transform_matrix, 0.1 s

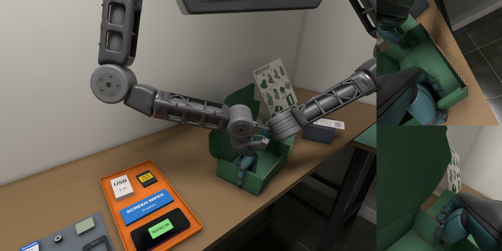R 92 -162 54, 33 7 -94, 82 -52 25, 0, tips 15 42 124, 24 57 127, 6 52 125, -10 43 56. L -82 -14 30, -25 27 -93, -61 70 37, 23, tips 15 -27 123, 23 -65 124, 6 -66 124, -10 -42 57. Base. Camera -587 214 513, 88 -10 -46, -13 -99 -4
right matrix: 0.475 0.816 0.330 0.092 0.849 -0.523 0.072 -0.162 0.232 0.246 -0.941 0.054; gripper: 0.000; thumb: 0.015 0.042 0.124; index: 0.024 0.057 0.127; middle: 0.006 0.052 0.125; ring: -0.010 0.043 0.056
left matrix: -0.752 -0.612 -0.246 -0.082 -0.659 0.701 0.272 -0.014 0.006 0.367 -0.930 0.030; gripper: 0.023; thumb: 0.015 -0.027 0.123; index: 0.023 -0.065 0.124; middle: 0.006 -0.066 0.124; ring: -0.010 -0.042 0.057
base: 0.000 0.000 0.000

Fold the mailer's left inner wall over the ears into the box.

right matrix: 0.470 0.822 0.321 0.090 0.855 -0.515 0.067 -0.162 0.220 0.243 -0.945 0.051; thumb: 0.008 0.070 0.110; index: 0.018 0.029 0.113; middle: 0.005 0.043 0.120
left matrix: -0.752 -0.611 -0.247 -0.081 -0.659 0.700 0.276 -0.014 0.004 0.371 -0.929 0.030; gripper: 0.018; thumb: 0.016 -0.034 0.122; index: 0.023 -0.064 0.124; middle: 0.006 -0.065 0.124; ring: -0.010 -0.040 0.065
